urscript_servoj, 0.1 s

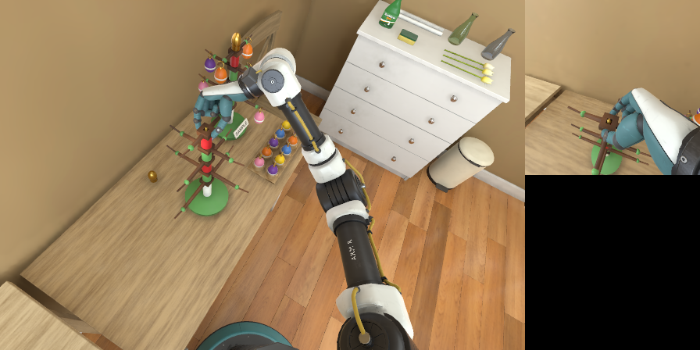R joints 43 62 88 88 -90 17, 505 -451 370, -2 53 -85, 100 3 0, 17, tips 16 24 124, 15 68 125, 7 45 63, -10 43 56, -22 41 51. Torso joints 339. Base. Camera 242 -82 904, 13 -52 -84, -86 -48 16
servoj([0.7568, 1.0765, 1.5307, 1.5309, -1.5696, 0.2980])
rq_move(209)
set_thumb([0.016, 0.024, 0.124])
set_index([0.015, 0.068, 0.125])
set_middle([0.007, 0.045, 0.063])
set_ring([-0.010, 0.043, 0.056])
set_little([-0.022, 0.041, 0.051])
set_torso([0.339])
set_base([0.000, 0.000, 0.0000])

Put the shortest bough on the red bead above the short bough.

servoj([0.7689, 1.0614, 1.5076, 1.5325, -1.5890, 0.2637])
rq_move(249)
set_thumb([0.015, 0.036, 0.121])
set_index([0.016, 0.056, 0.123])
set_ring([-0.010, 0.043, 0.055])
set_little([-0.021, 0.041, 0.052])
